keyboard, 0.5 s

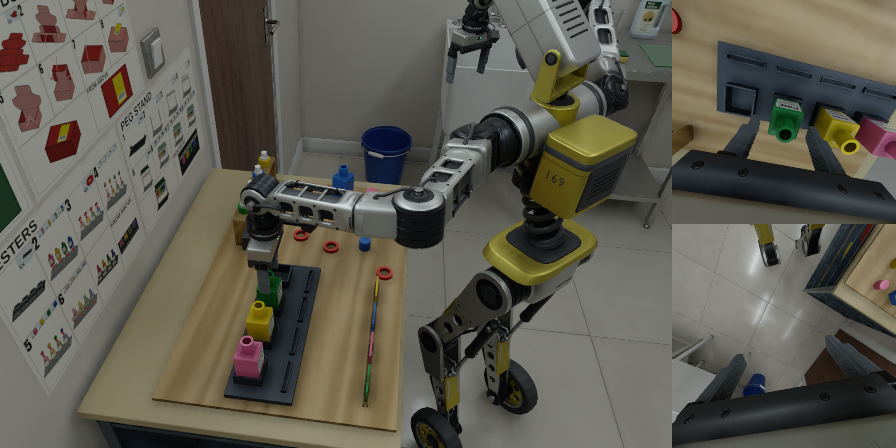R 373 604 1388, 0 100 0, -82 0 -57, 110. L -122 781 768, 0 100 0, -13 0 -99, 64. Base. Camera 899, 1 64 77, 100 -2 0

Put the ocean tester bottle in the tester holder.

L> d35 r58 w92 e6
